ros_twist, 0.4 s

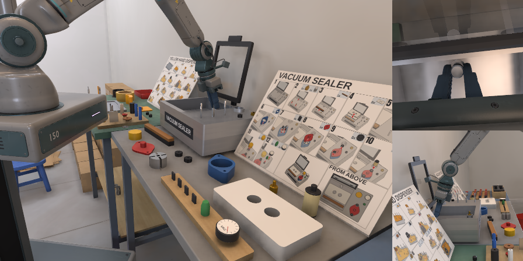R 521 450 100, 27 19 -94, 56 -83 -1, 16. Camera 560 -583 337, -10 94 -32, 99 12 3

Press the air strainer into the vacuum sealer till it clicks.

twist: {linear: {x: 0.002, y: 0.002, z: -0.011}, angular: {x: 0.00, y: 0.00, z: 0.00}}
gripper: {position: 0.000}
